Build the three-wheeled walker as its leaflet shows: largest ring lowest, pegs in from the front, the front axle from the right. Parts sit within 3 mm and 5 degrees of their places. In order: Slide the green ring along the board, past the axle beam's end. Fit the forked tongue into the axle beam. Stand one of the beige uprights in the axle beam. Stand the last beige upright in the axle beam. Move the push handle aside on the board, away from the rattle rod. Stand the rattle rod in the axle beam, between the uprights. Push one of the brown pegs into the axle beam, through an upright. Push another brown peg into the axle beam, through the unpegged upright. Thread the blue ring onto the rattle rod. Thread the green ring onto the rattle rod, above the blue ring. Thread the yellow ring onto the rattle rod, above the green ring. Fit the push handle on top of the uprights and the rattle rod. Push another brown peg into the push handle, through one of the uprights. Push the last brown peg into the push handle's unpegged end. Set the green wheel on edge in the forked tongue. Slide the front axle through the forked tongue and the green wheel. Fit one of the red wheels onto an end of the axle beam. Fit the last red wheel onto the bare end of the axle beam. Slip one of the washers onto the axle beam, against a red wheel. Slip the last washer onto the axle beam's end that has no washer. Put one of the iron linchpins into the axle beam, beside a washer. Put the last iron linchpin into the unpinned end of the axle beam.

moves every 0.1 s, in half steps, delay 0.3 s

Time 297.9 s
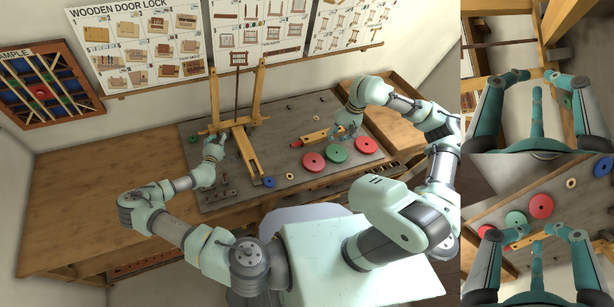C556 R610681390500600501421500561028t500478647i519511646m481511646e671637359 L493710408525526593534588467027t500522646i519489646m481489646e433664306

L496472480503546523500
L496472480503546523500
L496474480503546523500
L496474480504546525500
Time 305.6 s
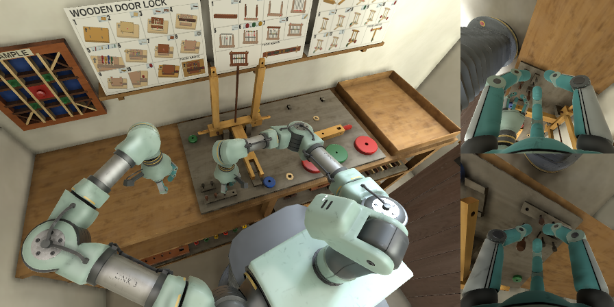C556 R500719353501600500405500470022t500481647i517510647m484509646e566669377 L449680338500600500404500529027t500522646i519489646m481489646e420625274

hold
R502514499501500502500
R502532499
R504548498501498502500
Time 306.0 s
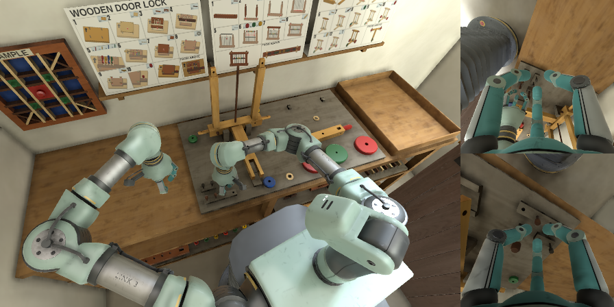C556 R500719353500600500405500469022t500481647i517510647m484509646e565669376 L449680338500600500404500530027t500522646i519489646m481489646e420625274

R504554500
R504546498
R504536498
R504520498
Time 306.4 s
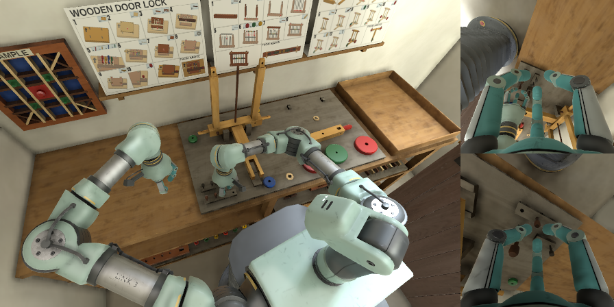C556 R499724353500600500405500469022t500481647i517510647m484509646e566675375 L449680338500600500404500529027t500522646i519489646m481489646e420625274

hold
hold
Rt500505500i496498500m503498500
Ri495497500m504498500
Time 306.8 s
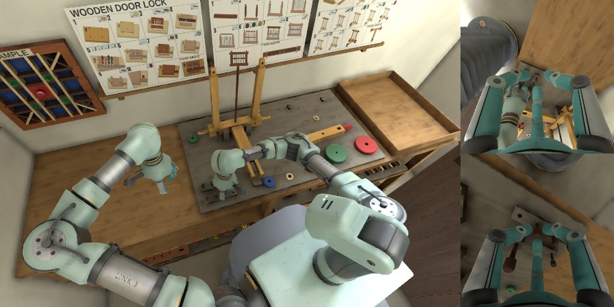C556 R499730353499600500405499468022t500481647i517510647m484509646e567678374 L449680338500600500404500529027t500522646i519489646m481489646e420625274

Rt500506500m504498500
Rt500506500i495497500m504497500
Rt500506500i495497500m504497500
Rt500502498i496498498m503498498
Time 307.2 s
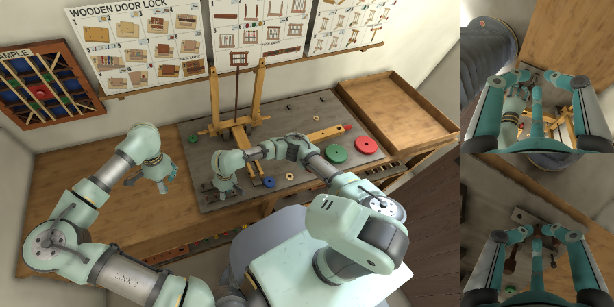C556 R500730353499600500405499468014t500485647i513508647m487508647e567679374 L449680338500600500404500529027t500522646i519489646m481489646e420625274

R502498499t500506496i491495494m509495494
Rt500510494i486492491m514492491
Ri486492491
Rt500510495
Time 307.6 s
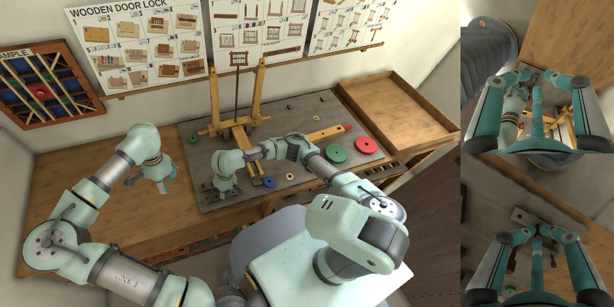C556 R500730353499600500405499468010t500488647i511507647m488507647e567679374 L449680338500600500404500529027t500522646i519489646m481489646e420625274

hold
hold
R502484499e495498498
R502472499
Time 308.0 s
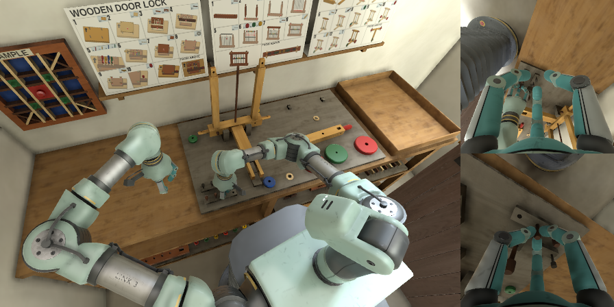C556 R499730353499600500405499468009t500489646i511506646m488506646e567679374 L449680338500600500404500529027t500522646i519489646m481489646e420625274

R502456499
R505448502503500501500
R521442514508496503500
R539440531519492506500
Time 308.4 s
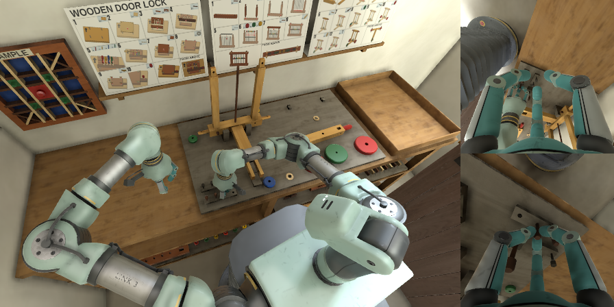C556 R499728353499600500405499468009t500489646i511506646m488506646e566677374 L449680338500600500404500529027t500522646i519489646m481489646e420625274

R559440552530488509500e560460532
R574440572538486512500e579466533
R580444587542484512500e590478529
R580450596547484511500
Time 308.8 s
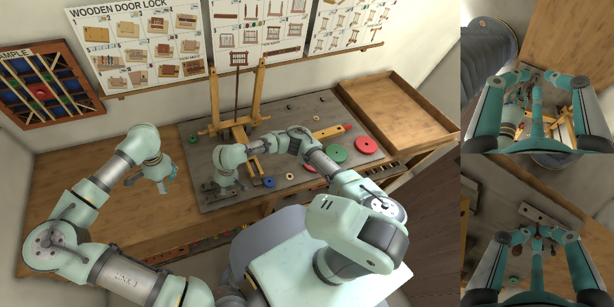C556 R502720356497600506406500466009t500489646i511506646m488506646e571669378 L449680338500600500404500529027t500522646i519489646m481489646e420625274

R574456601548486509500i487493492m514494492
R570464603549488508500
R565470606549488508500
R563478607551488507500e591546493
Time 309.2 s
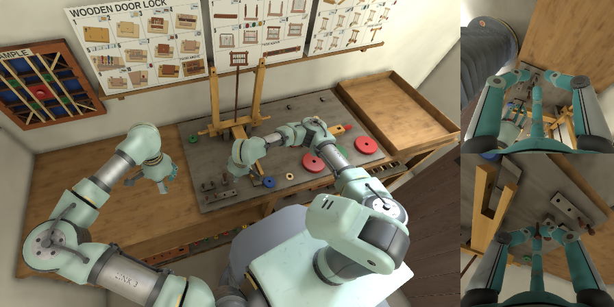C556 R514711370489595528409502458008t500489646i511506646m488506646e586665383 L449680338500600500404500529027t500522646i519489646m481489646e420625274

R560484606550490505500
R557490603551492502500
R551498600551492502500
R546506596553492502500
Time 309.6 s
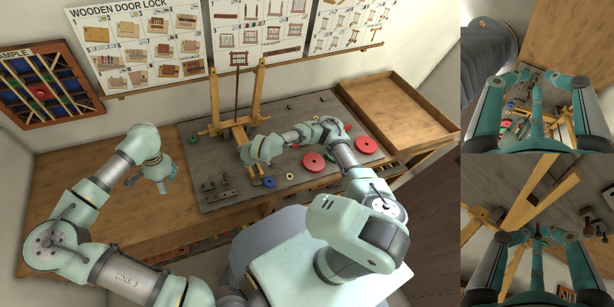C556 R524707388482584552412510454008t500489646i511506646m489507646e601670383 L449680338500600500404500529027t500522646i519489646m481489646e420625274

R541512591552492500500
R540518588554492499500
R536524581553492497500
R534530573553490497500
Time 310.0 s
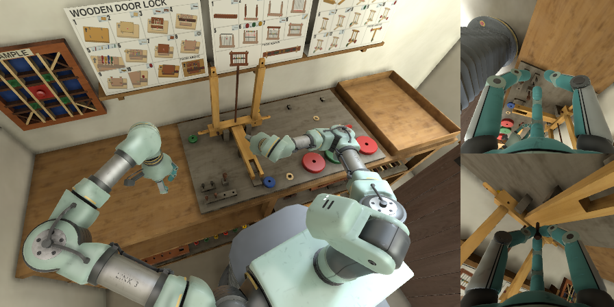C556 R532706405478566572414522454008t500489646i511506646m489507646e613678379 L449680338500600500404500529027t500522646i519489646m481489646e420625274

R530536566552492495500
R526544558552492495500
R523550549551492494500
R520554542551490494500
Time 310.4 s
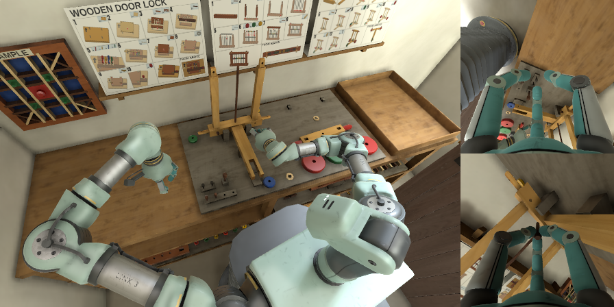C556 R537710419476544587416536459008t500489646i511506646m489507646e622682376 L449680338500600500404500529027t500522646i519489646m481489646e420625274

R517558532550490492500
R516558526545490492500
R513548516537492492500
R509534509527494495500i485494492m513494493e485520492
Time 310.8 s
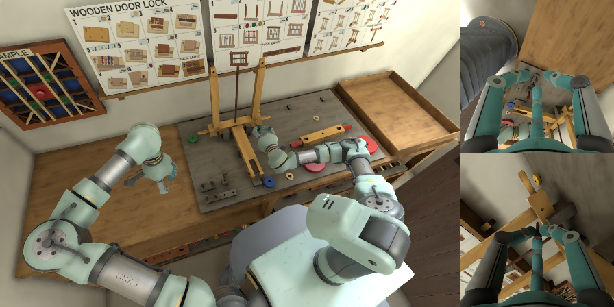C556 R541717428473519594419549467008t500489646i511506646m489507646e624687373 L449680338500600500404500529027t500522646i519489646m481489646e420625274

R505516504
R503506501508498498500
hold
R501498497
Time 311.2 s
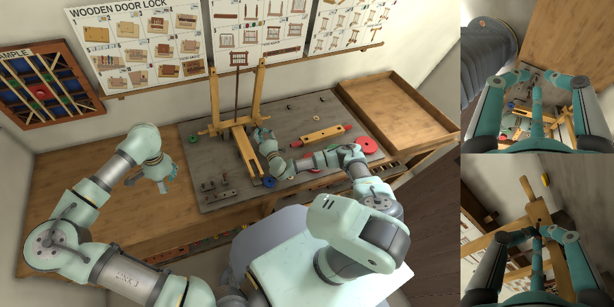C556 R543725431470502595423558475008t500489646i511506646m489507646e623691371 L449680338500600500404500529027t500522646i519489646m481489646e420625274

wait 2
R500498500i487492492m513492493
R497498504
R495500507
R494498510
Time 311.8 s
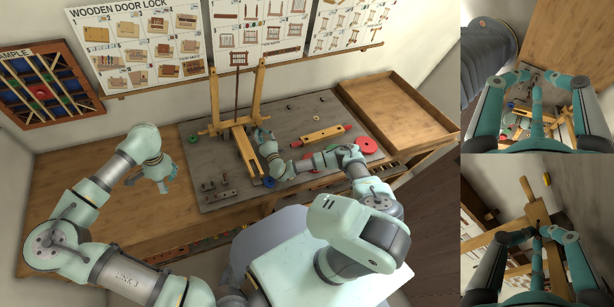C556 R543725431469500595423559475008t500489646i511506646m489507646e622691371 L449680338500600500404500529027t500522646i519489646m481489646e420625274

R495498512
R496498514
R495496512
R496496514
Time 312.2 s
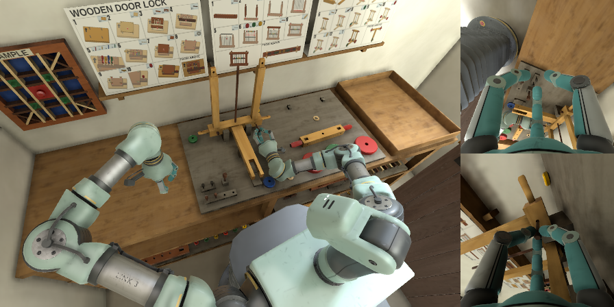C556 R542726433469500595423559475008t500489646i511506646m489506646e621691371 L449680338500600500404500529027t500522646i519489646m481489646e420625274

R496496514
R496496514
R497498511
R498498513
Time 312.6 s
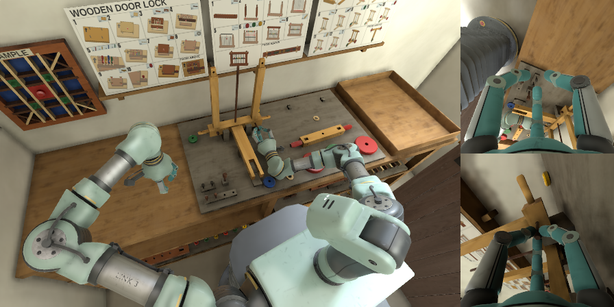C556 R541726435469500595423559475008t500489646i511506646m489506646e620691372 L449680338500600500404500529027t500522646i519489646m481489646e420625274

R498498513
R496496514
R498496513
R498496513
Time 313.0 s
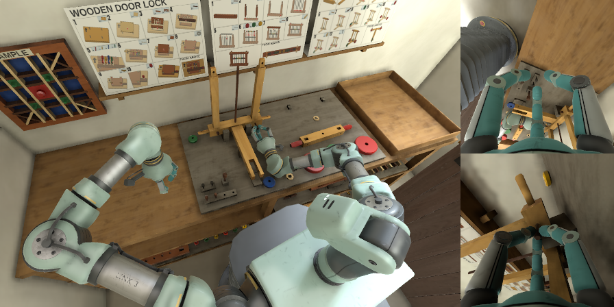C556 R540726438469500595423559475008t500489646i511506646m489506646e619691372 L449680338500600500404500529027t500522646i519489646m481489646e420625274

R498496513
R495496512
R496496514
R496498514
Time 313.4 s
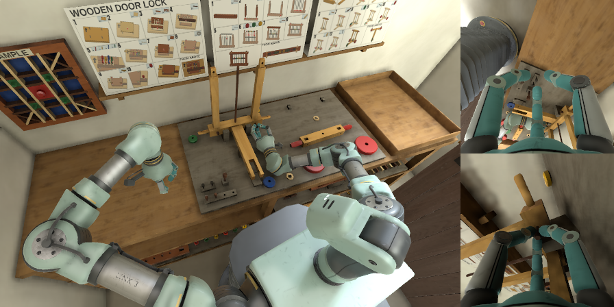C556 R540726440469500595423559475008t500489646i511506646m489506646e618690373 L449680338500600500404500529027t500522646i519489646m481489646e420625274

R496498514
R496498514
R495498512
hold
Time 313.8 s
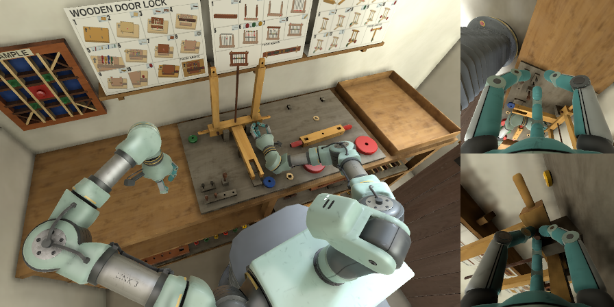C556 R539726442469500595423559475008t500489646i511506646m488506646e616690373 L449680338500600500404500529027t500522646i519489646m481489646e420625274

R502498499
hold
hold
hold
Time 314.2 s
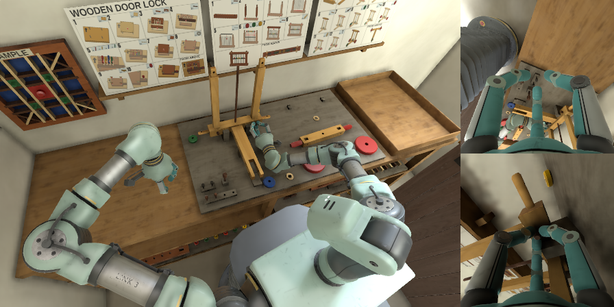C556 R539726443469500595423559475008t500489646i511506646m488506646e616690373 L449679337500600500404500529027t500522646i519489646m481489646e420625274

hold
R501496497
hold
hold
hold
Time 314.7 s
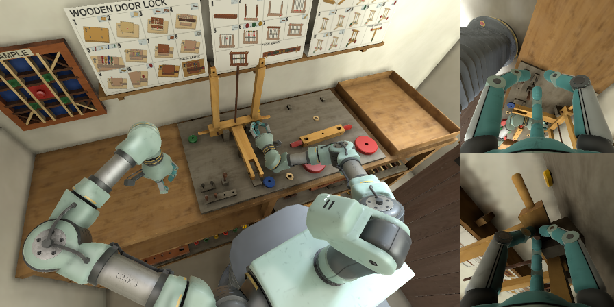C556 R539726443469500595423559475008t500489646i511506646m488506646e616690373 L449680338500600500404500529027t500522646i519489646m481489646e420625274

Rt500507496i491495495m509496495
Rt500502499i498499499m502499499
R502498499t500499500i501500500m499500500
Rt500498500i502501500m498501500
R500498500t500497500i503502500m497502500
Rt500494500i504503500m496503500
Rt500493500i506504500m494505500
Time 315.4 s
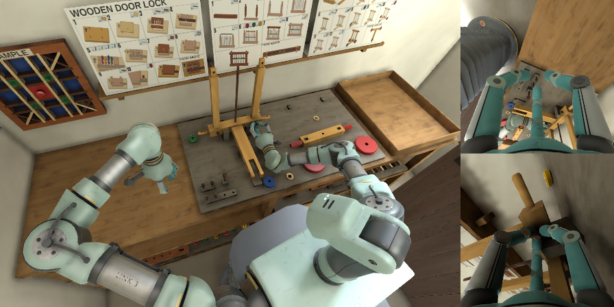C556 R539726443469500595423559475011t500487647i512507647m487506646e616690373 L449680338500600500404500529027t500522646i519489646m481489646e420625274

Rt500493500i506504500m494506500
Rt500495500i506503500m495505500
Ri504503501m496505501
Ri502501500m499503500
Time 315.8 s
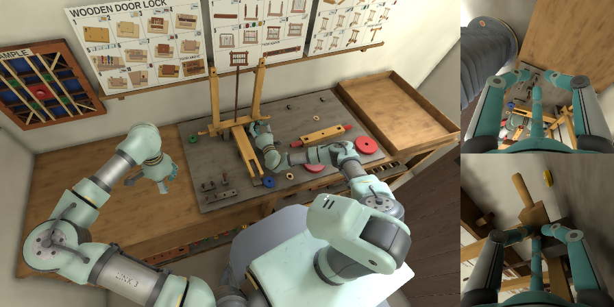C556 R539726443469500595423559475022t500481646i517510646m482509646e616690373 L449680338500600500404500529027t500522646i519489646m481489646e420625274

Rt500506498i493496498m507497498
Rt500513495i484491493m516492493
Rt500519491i477487487m524487487
R503498494t500495503i505503503m497503503
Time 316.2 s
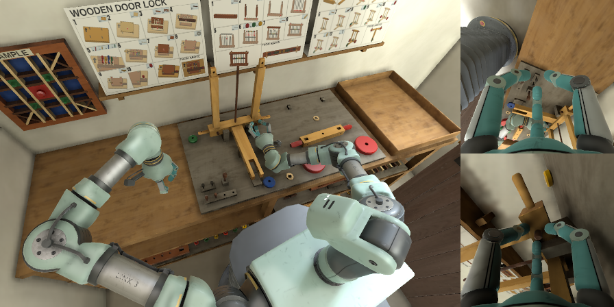C556 R539726443469500595423559475028t500479646i519511646m480511646e616690373 L449680338500600500404500529027t500522646i519489646m481489646e420625274

R507496483t500490505i509505505m493506505
R514496466t500489505i510506505m492507505
R517496446498500501500t500496501i504503502m494506503
R522496434496498500500t500496500i504503500m492507502
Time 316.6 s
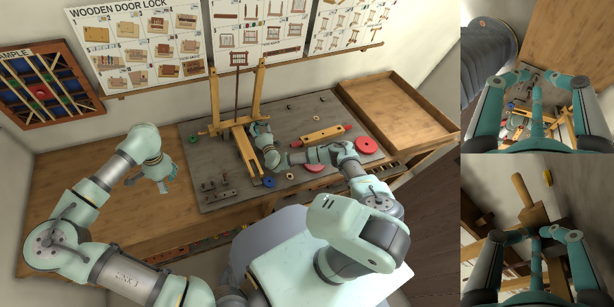C556 R539726443469500595423559475020t500482646i515509645m484507645e616690373 L449680338500600500404500529027t500522646i519489646m481489646e420625274

R522492434488498502500t500489499i510506499m486510500
R522488443479496502500t500481499i517509499m484509498
R520484456466496504500t500481499i517510499m486507498e543466504
R519482463459494504500t500488500e544452511
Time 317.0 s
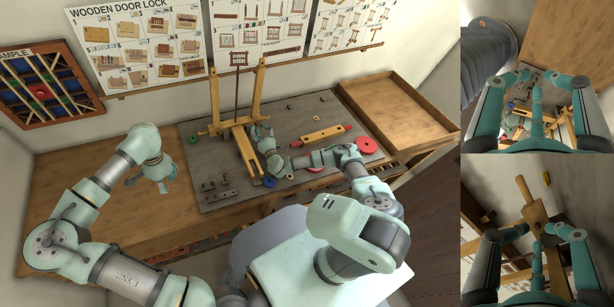C556 R542726434469502595423558473040t500473647i523513647m474516648e622691371 L449680338500600500404500529027t500522646i519489646m481489646e420625274

R520480465454496504500i506503500e542446512
R521482459452496503500e541444510
R524484456451498501500
R527484452453500500500
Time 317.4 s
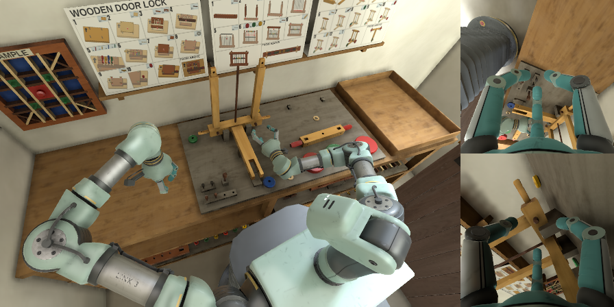C556 R545724427466521592423550460075t500455647i539523646m461523646e630685372 L449680338500600500404500529027t500522646i519489646m481489646e420625274

R527486448452502498500
R529488444452506496500
R528490442452508494500
R529492439453510493500
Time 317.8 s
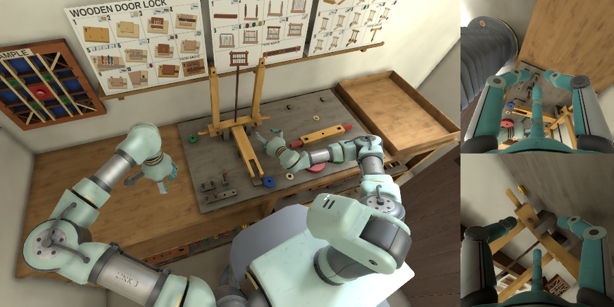C556 R549723420466544583423537449076t500454647i540523647m460523646e636677372 L449680338500600500404500529027t500522646i519489646m481489646e420625274

R529494435453512493500
R528494433453514493500
R527498431453516493500
R525498432455518492500
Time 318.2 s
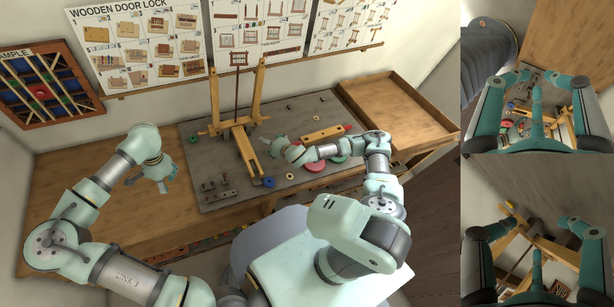C556 R553722410471565570421525444076t500454647i540523647m460523646e639671373 L449680338500600500404500529027t500522646i519489646m481489646e420625274

R523500432457520491500
R518500432457522491500
R514502432458526493500
R510502434460528494500
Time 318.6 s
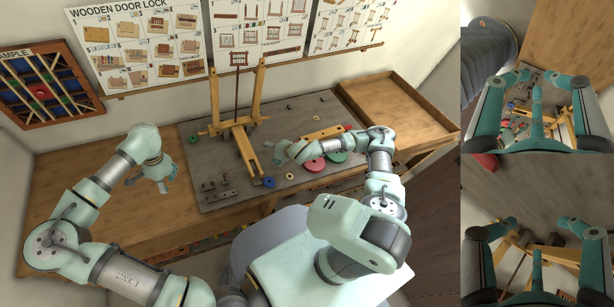C556 R558723399480582554417515447076t500454647i540523647m460523646e639667374 L449680338500600500404500529027t500522646i519489646m481489646e420625274

R507504435460530494500
R501504438463530495500
R498506440463532495500
R492506443464532496500
